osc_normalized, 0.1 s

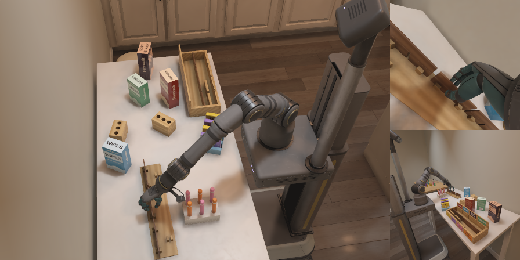R 581 226 50, 1 0 -100, 100 8 1, 20, tips 13 23 104, 18 55 105, 3 56 105. Base. Camera 542 996 1373, -10 -64 -76, -99 15 1

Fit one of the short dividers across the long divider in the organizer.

[0.002, -0.001, -0.002, 0.000, 0.000, 0.000, 0.50, 0.000, 0.000, 0.000, 0.000, 0.000, 0.000, 0.000, 0.000, 0.000, 0.000, 0.000, 0.000]
